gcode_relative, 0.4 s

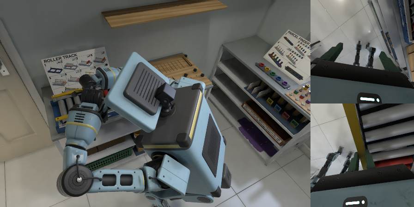R 594 -84 896, 0 1 -100, 70 -72 0, 19. L 413 129 1066, 0 0 -100, 0 -100 0, 110. Base. Camera 49 584 1880, 15 -64 -75, -95 -31 7

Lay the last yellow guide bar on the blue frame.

T1 G91 G1 X2.1 Y0.8 Z-16.1 A0.0 B0.0 C0.0 S9.0
